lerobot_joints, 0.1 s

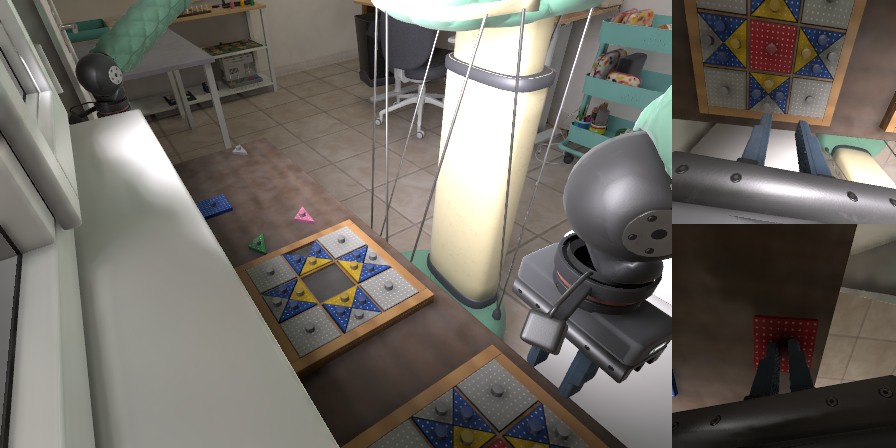R joints 60 47 -88 95 67 -72 26, 746 -263 71, 1 0 -100, 44 -90 0, 12. L joints -16 108 -42 123 69 -32 40, 361 629 131, 0 -1 -100, 0 -100 1, 28. Torso joints 853. Base. Camera 636 752 502, -30 -74 -60, -90 42 -7
{"right_j1.pos": 60.1, "right_j2.pos": 47.0, "right_j3.pos": -87.6, "right_j4.pos": 95.2, "right_j5.pos": 66.6, "right_j6.pos": -72.1, "right_j7.pos": 25.6, "right_grip.pos": 10, "left_j1.pos": -15.6, "left_j2.pos": 108.0, "left_j3.pos": -42.2, "left_j4.pos": 122.9, "left_j5.pos": 68.6, "left_j6.pos": -31.8, "left_j7.pos": 40.1, "left_grip.pos": 26, "t1.pos": 852.6, "forward.pos": 0.0, "left.pos": 0.0, "turn_left.pos": 0.0}

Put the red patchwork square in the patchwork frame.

{"right_j1.pos": 58.4, "right_j2.pos": 50.8, "right_j3.pos": -88.5, "right_j4.pos": 103.6, "right_j5.pos": 64.1, "right_j6.pos": -72.4, "right_j7.pos": 30.7, "right_grip.pos": 0, "left_j1.pos": -15.6, "left_j2.pos": 107.9, "left_j3.pos": -42.1, "left_j4.pos": 122.8, "left_j5.pos": 68.7, "left_j6.pos": -31.9, "left_j7.pos": 40.0, "left_grip.pos": 26, "t1.pos": 852.7, "forward.pos": 0.0, "left.pos": -0.1, "turn_left.pos": 0.0}
